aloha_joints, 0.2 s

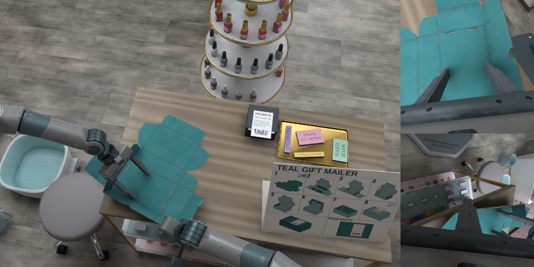R joints 76 50 -112 131 -122 43 -87, 413 -105 47, 5 49 -87, 7 87 50, 0. L joints 83 35 -118 102 -81 33 -40, 540 66 19, -5 -52 -85, -100 10 0, 90. Torso joints 757. Base. Camera 192 -352 1339, 42 20 -88, 40 -92 -1
[1.451, 0.615, -2.060, 1.777, -1.410, 0.581, -0.702, 0.70, 1.322, 0.870, -1.946, 2.284, -2.122, 0.752, -1.512, 0.00, 0.757, 0.000, 0.000, 0.000]

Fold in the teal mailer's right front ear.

[1.426, 0.597, -2.069, 1.750, -1.421, 0.570, -0.704, 0.70, 1.356, 0.836, -1.957, 2.160, -1.988, 0.694, -1.640, 0.00, 0.756, 0.000, 0.000, 0.000]
